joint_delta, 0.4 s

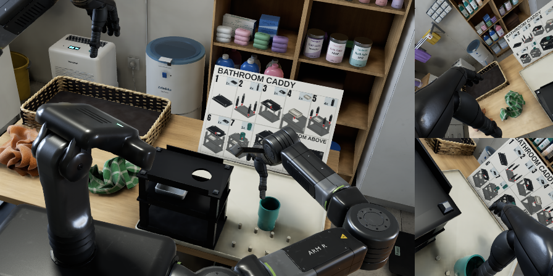R joints 93 51 -91 93 75 -55 26, 573 -229 143, 0 0 -100, 94 35 0, 96, tips 15 -32 111, 21 126 111, 4 126 112, -13 127 108, -30 122 87. L joints 129 28 -74 74 85 -105 45, 489 153 524, 0 0 -100, -100 0 0, 96, tips 15 12 123, 21 -106 124, 4 -106 125, -13 -107 122, -28 -104 102. Torso joints 310. Base. Camera -421 -273 996, 79 15 -59, 23 -97 6

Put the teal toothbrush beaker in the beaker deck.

R470500495495475529506500i500500500m500500499r500501500l500500500 B500500500
